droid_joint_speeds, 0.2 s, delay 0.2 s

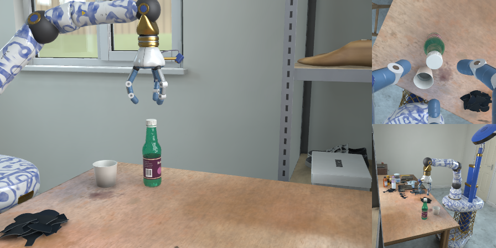R joints -56 39 -56 63 32 92 94, 532 239 1018, 1 0 -100, 8 -100 0, 68, tips 0 -42 147, 36 21 146, -36 21 146. Torso joints 418. Camera 1057 -810 1174, -36 91 -20, 93 37 0

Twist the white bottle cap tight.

done
